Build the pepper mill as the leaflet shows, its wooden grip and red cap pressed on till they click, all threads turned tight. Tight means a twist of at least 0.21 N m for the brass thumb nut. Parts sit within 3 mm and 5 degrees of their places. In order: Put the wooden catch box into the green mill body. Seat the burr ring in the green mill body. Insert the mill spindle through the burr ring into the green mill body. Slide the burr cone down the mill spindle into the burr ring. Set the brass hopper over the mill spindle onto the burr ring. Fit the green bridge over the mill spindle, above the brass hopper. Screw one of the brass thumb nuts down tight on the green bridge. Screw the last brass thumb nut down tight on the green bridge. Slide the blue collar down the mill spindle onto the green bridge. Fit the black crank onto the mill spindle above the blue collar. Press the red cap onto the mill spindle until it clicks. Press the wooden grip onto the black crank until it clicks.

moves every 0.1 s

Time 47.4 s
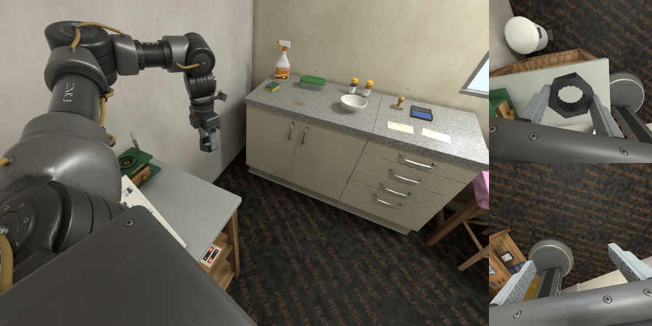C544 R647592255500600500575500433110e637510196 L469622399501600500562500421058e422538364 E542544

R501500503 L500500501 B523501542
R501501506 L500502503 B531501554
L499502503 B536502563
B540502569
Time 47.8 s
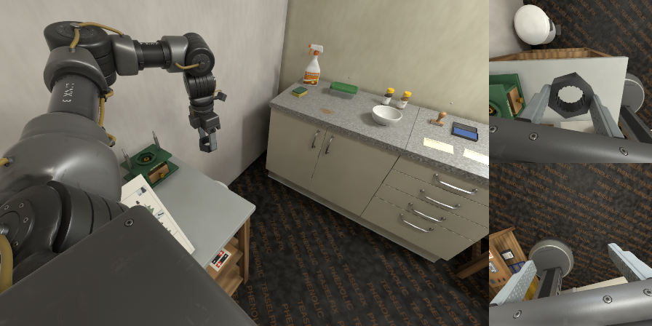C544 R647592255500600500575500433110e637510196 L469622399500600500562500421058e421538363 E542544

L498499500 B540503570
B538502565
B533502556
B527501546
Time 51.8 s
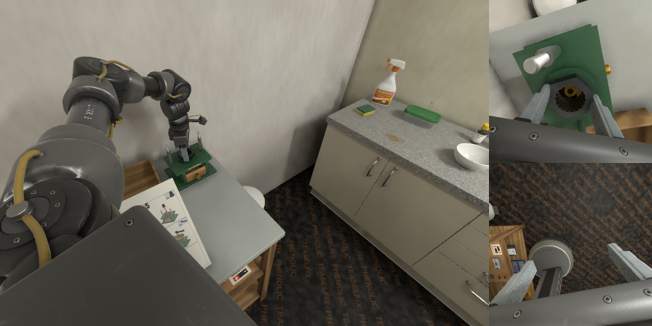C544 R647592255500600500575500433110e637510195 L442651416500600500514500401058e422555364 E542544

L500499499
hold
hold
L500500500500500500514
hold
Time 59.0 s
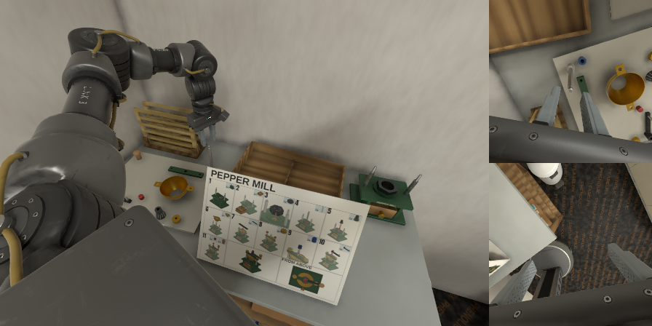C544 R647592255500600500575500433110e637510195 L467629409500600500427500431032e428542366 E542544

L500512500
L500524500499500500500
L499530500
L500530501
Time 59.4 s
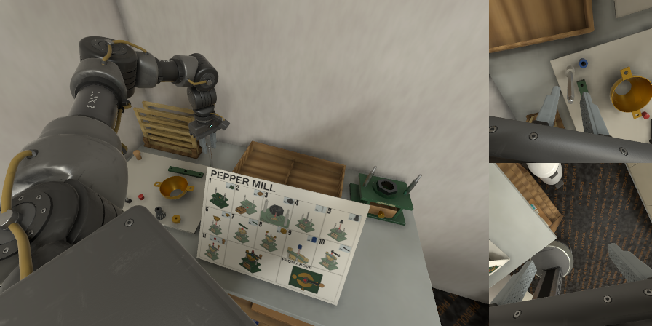C544 R647592255500600500575500433110e637510195 L467639409500600499428499431032e429546367 E542544

L500529501
L500526500
L500517499
L500507499
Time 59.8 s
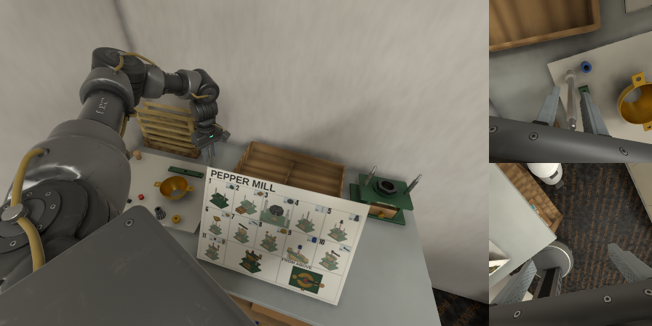C544 R647592255500600500575500433110e637510195 L467648409500600499427499431032e431551368 E542544

hold
L500500500
L500500500500500500468
hold
hold
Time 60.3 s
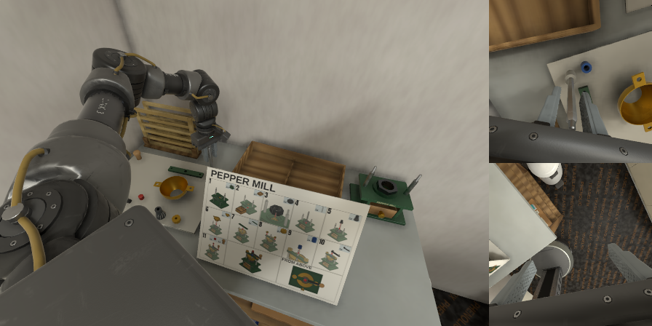C544 R647592255500600500575500433110e637510195 L467648409500600499427499431022e432551368 E542544

hold
hold
hold
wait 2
L500482500e496488499
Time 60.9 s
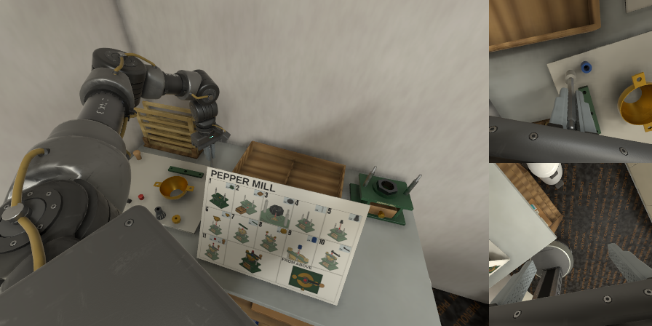C544 R647592255500600500575500433110e637510195 L467648409500600499427499431010e431551367 E542544

L501464499e492480497
L504452495500502500500e492476496
L506450491500504500500e492476495
L508456490500506500500
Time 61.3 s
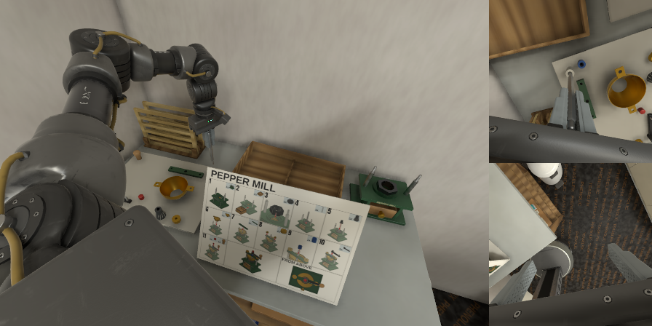C544 R647592255500600500575500433110e637510195 L469628407500600500425500434010e428542366 E542544

L508467491500506500500
L505483495
L502495499
hold
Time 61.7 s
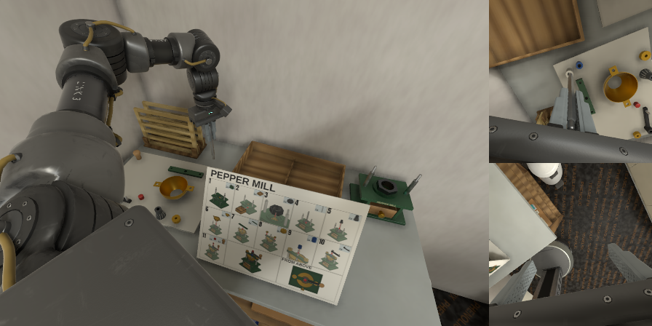C544 R647592255500600500575500433110e637510195 L470621405500600500422500437010e427538365 E542544

hold
L500499499
B500500494
B500500484
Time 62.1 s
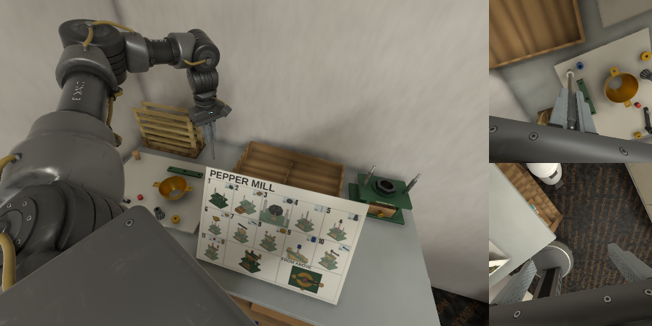C544 R647592255500600500575500433110e637510196 L470621405501600500422500437010e426538364 E542544

B500500472
R501501498 L502499499 B500500461
L503499499 B500500451
R502500498 B500500444
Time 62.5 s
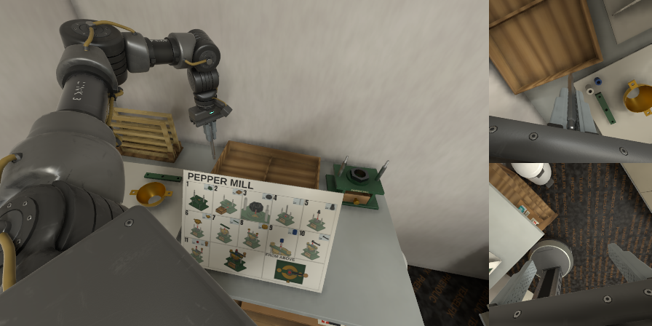C544 R647592254500600500575500433110e637510198 L471621405500600500422500437010e424538363 E542544

R501499498 B500500436
L501499500 B500500429
B500500426
L501499499 B500500424
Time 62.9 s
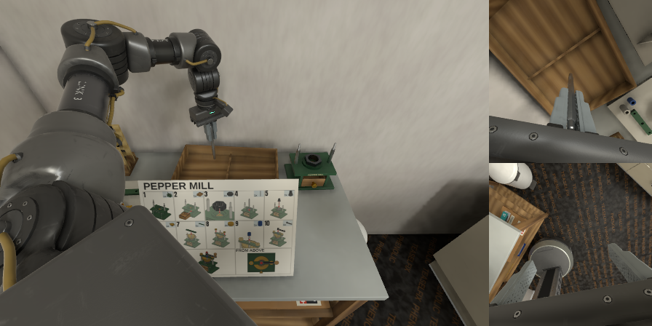C544 R647592254500600500575500433110e637510199 L471621405500600500422500437010e424538363 E542544

B500500423
R500500499 B500500422
B500500425
B500500430
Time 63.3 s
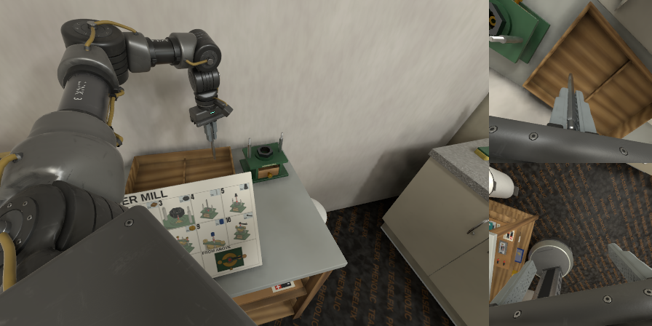C544 R647592254500600500575500433110e637510199 L471621405500600500422500437010e424538363 E542544

B500500436
B500500442
B500500451
R499500501 L498500500 B500500460
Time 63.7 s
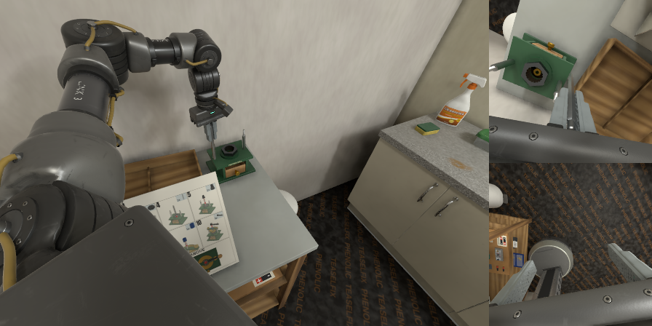C544 R647592254500600500575500433110e637510197 L471621405500600500422500437010e425538364 E542544

B500500470
R499499501 L498500500 B500500482
B500500492
R498499502 L498500500
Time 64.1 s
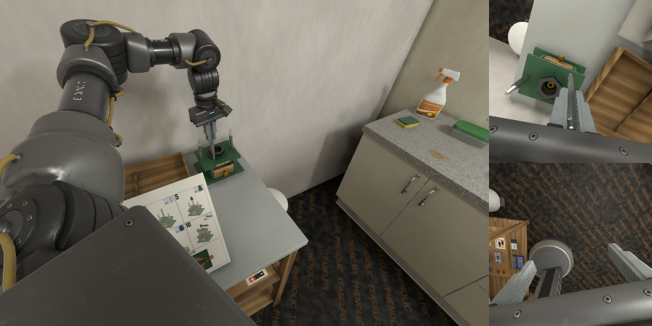C544 R647592255500600500575500433110e637510195 L471621405500600500422500437010e427538365 E542544

hold
R500500500 L499499500
hold
hold
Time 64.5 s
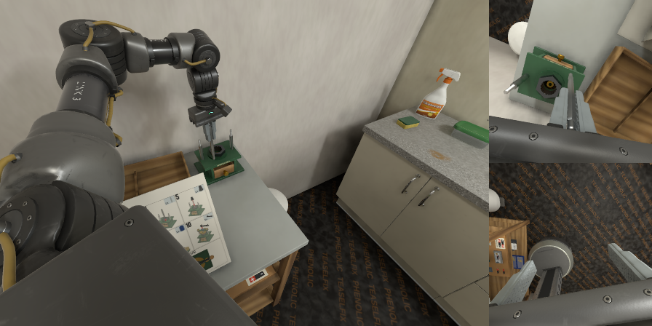C544 R647592255500600500575500433110e637510195 L470621405500600500422500437010e427538365 E542544

hold
hold
hold
L501496514500504500500
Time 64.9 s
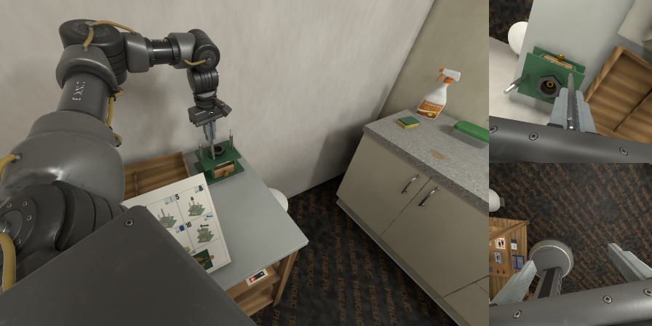C544 R647592255500600500575500433110e637510195 L470621406500600500422500438010e427538365 E542544

L502493528500508500500
L504497538500510501500
L504506541501511501500
L503518528
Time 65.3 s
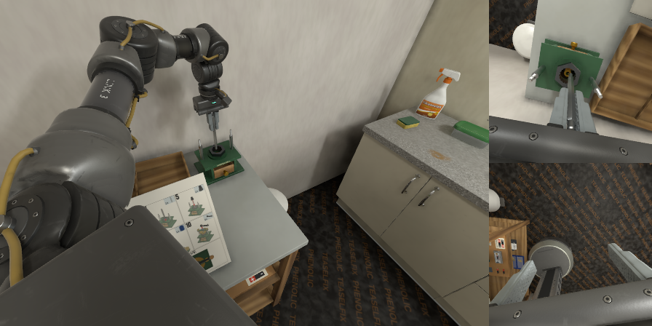C544 R647592255500600500575500433110e637510195 L472622421500600500413500450010e442538368 E542544

L501525511501503500500
L498518502
L498506499
hold
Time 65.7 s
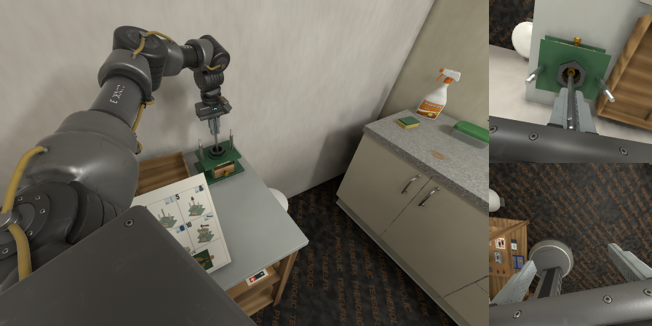C544 R647592255500600500575500433110e637510195 L472628423500600500413500451010e446542369 E542544

hold
hold
hold
L499501499
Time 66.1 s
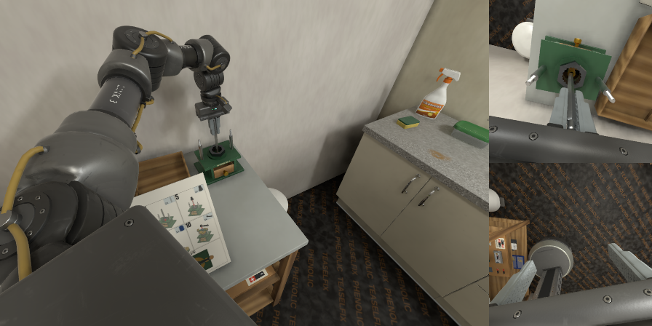C544 R647592255500600500575500433110e637510195 L472628423500600500413500451010e445542369 E542544

L499503499500499500500
L500504499
L501504500
L501504500
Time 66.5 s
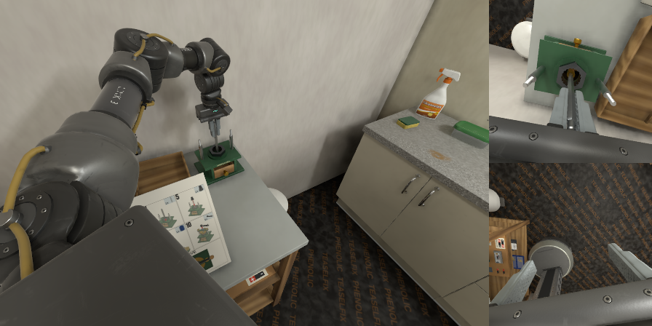C544 R647592255500600500575500433110e637510195 L472630422500600500413500450010e445543370 E542544

L500505500
L500503500500500500500
hold
hold
hold
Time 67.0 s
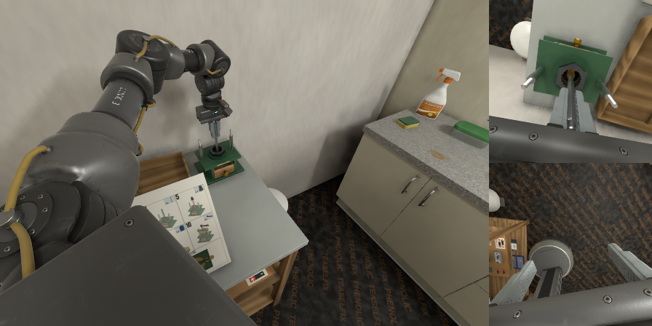C544 R647592255500600500575500433110e637510195 L472631422500600500413500450010e446544370 E542544

L500503500
L500507500
L500508500
L500507500500500500526
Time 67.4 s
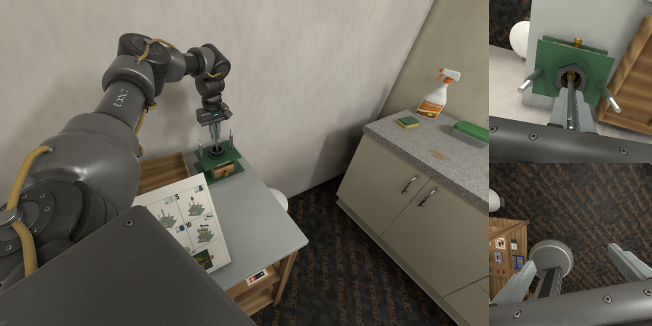C544 R647592255500600500575500433110e637510195 L472634422500600500413500450010e446546370 E542544

L500504500
hold
hold
hold
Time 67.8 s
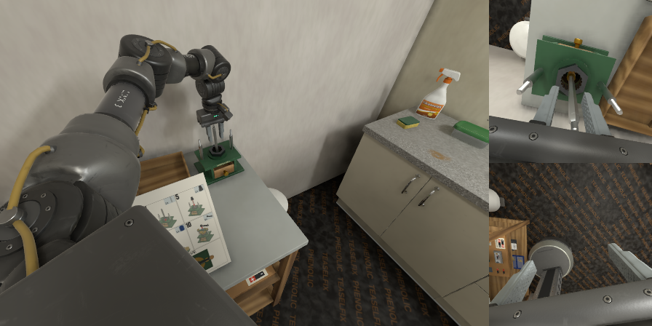C544 R647592255500600500575500433110e637510195 L472635422500600500413500450036e446546370 E542544

hold
hold
hold
L500482499
L500464499
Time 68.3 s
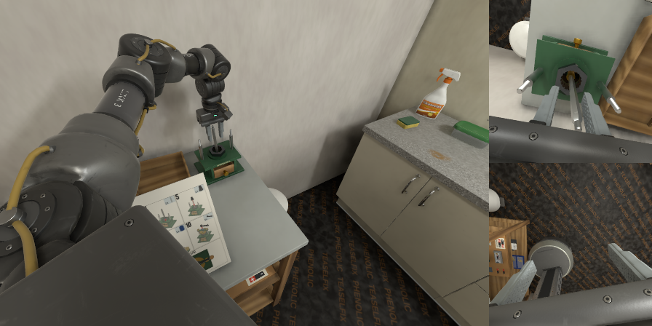C544 R647592255500600500575500433110e637510195 L472634422500600500413500450036e446545370 E542544

L499453495501503501500
L499454488502506502500
L499474476506512503500
L498497466509518504500
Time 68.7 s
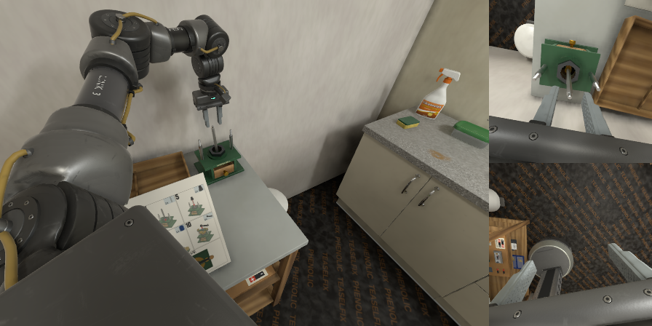C544 R647592255500600500575500433110e637510195 L472615417497600505409499459036e437535367 E542544

L498507464510520503500
L499508468509518502500
L501507478506513501500
L502503490
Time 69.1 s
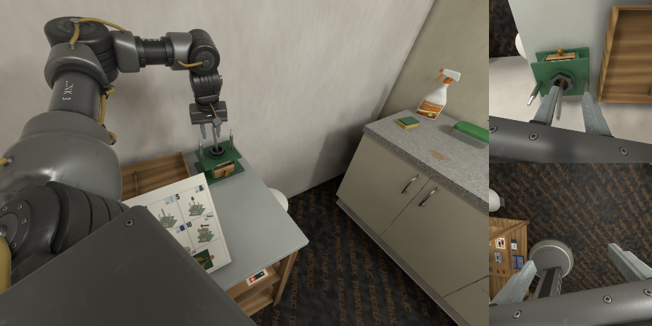C544 R647592255500600500575500433110e637510195 L472618404497598519401500484036e423537363 E542544

hold
hold
hold
B500500502
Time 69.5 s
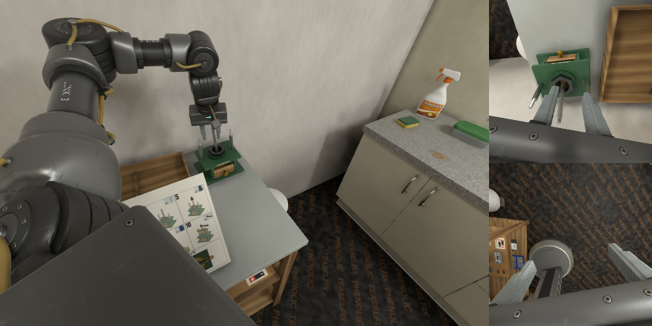C544 R647592255500600500575500433110e637510195 L471618403497598519401500485036e422537363 E542544

B500500509
B500500518
B500500528
R499499502 L498501501 B500500536
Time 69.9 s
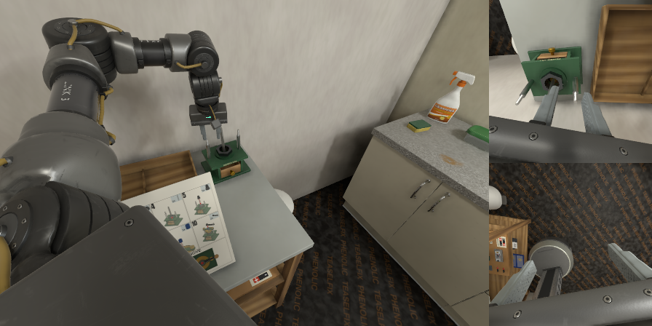C544 R647592255500600500575500433110e636510196 L471618404497598519401500485036e422537363 E542544

B500500544
L498500500 B500500551
R499500500 B500500557
R499500500 L499499499 B500500563
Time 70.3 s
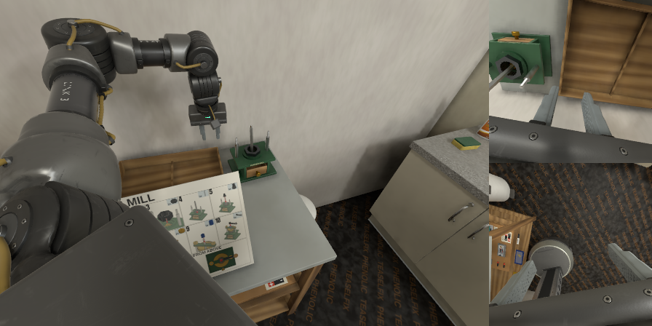C544 R647592255500600500575500433110e637510195 L471618403497598519401500485036e422537363 E542544

B500500570
B500500573
R499499501 L498501500 B500500576
B500500580
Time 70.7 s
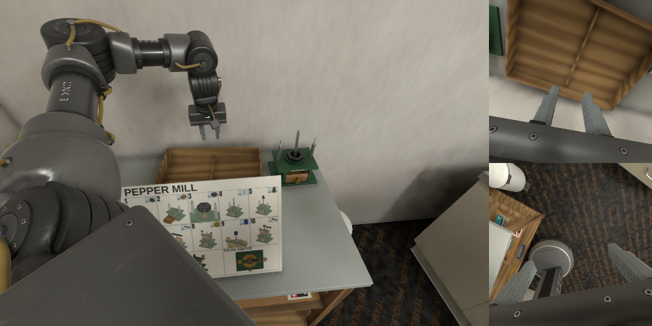C544 R646592255500600500575500433110e637510196 L471618403497598519401500485036e421537363 E542544

B500500582
B500500581
B500500580
B500500579
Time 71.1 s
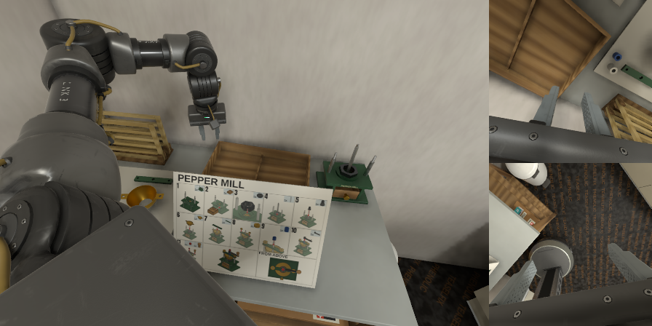C544 R647592255500600500575500433110e637510196 L471619403497598519401500485036e421537363 E542544

B500500578
L500499500 B500500573
B500500568
B500500563
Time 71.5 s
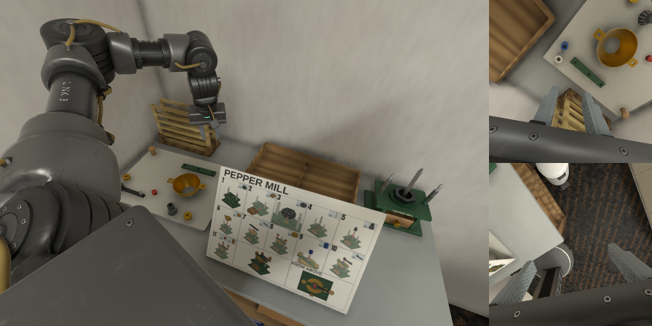C544 R647592255500600500575500433110e637510196 L471618403497598519401500485036e422537363 E542544

B500500558
L501500499 B500500551
B500500544
R500500499 L501499500 B500500535
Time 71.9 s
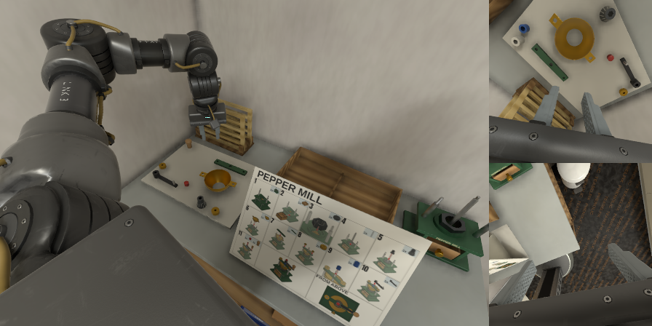C544 R647592255500600500575500433110e637510196 L471619403497598519401500485036e422537363 E542544

R501501498 L501499500 B500500526
L502499499 B500500517
R501500497 L503499499 B500500509
R501500498
